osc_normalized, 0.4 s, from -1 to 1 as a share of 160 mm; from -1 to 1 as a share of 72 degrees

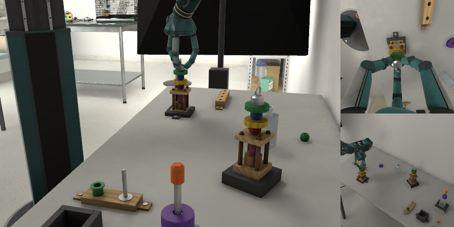R 403 346 164, 0 1 -100, 98 20 0, 22, tips 0 -20 153, 17 10 153, -17 10 154. Base. Camera 1336 -190 372, -83 44 -33, 47 88 -1

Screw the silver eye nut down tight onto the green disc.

[-0.003, 0.000, -0.003, -0.001, 0.001, -0.320, 0.93, 0.000, 0.072, -0.030, -0.066, -0.037, -0.051, 0.063, -0.038, -0.052, 0.000, 0.000, 0.000]
